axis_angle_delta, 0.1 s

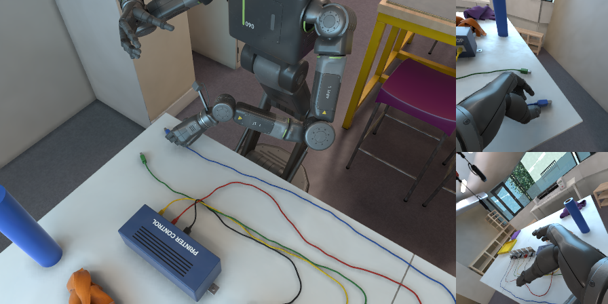R 439 -66 427, -4 98 -18, 99 6 9, 96, tips 15 -12 123, 21 106 124, 4 106 125, -13 107 122, -28 104 102. L 427 -88 35, -2 -69 -72, -100 2 1, 17, tips 15 -25 124, 15 -69 125, 6 -44 74, -10 -40 66, -21 -39 60. Base. Camera 914 599 953, -46 -42 -78, -64 76 -3

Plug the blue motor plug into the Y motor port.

right position: 0.0 0.0 0.0; rotation: -0.91 -0.42 0.03 0.1
left position: 0.0 -0.3 -0.3; gripper: 1.7; thumb: 0.0 0.0 0.1; index: 0.0 0.0 0.0; middle: 0.0 0.0 0.0; ring: 0.0 0.0 -0.1; little: 0.0 0.0 0.0
base: 0.0 0.0 0.0
